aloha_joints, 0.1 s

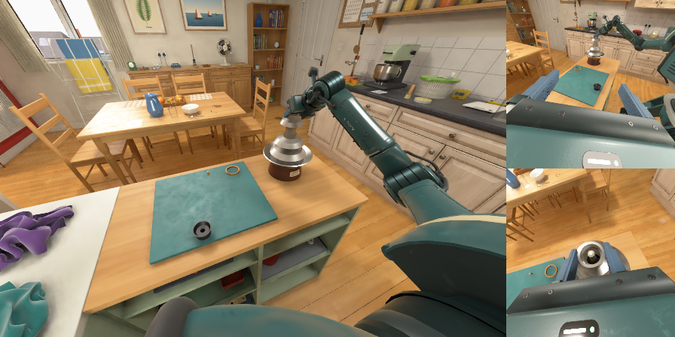R joints 58 50 -28 89 -137 75 22, 643 -407 282, 79 -9 -61, -10 -99 2, 46. L joints 2 56 43 107 -49 88 -53, 362 362 357, 39 -90 -17, -91 -37 -17, 110. Torso joints 372. Base. Head -22 38. Camera 110 -32 513, 73 -29 -62, -37 -93 0
[0.035, 0.972, 0.742, 1.860, -0.847, 1.540, -0.918, 1.00, 1.005, 0.874, -0.491, 1.561, -2.387, 1.311, 0.388, 0.42, 0.372, 0.000, 0.000, 0.000, -0.377, 0.664]

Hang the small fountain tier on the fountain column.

[0.035, 0.972, 0.742, 1.860, -0.847, 1.540, -0.917, 1.00, 0.996, 0.876, -0.491, 1.563, -2.389, 1.304, 0.390, 0.32, 0.372, 0.000, 0.000, 0.000, -0.376, 0.664]
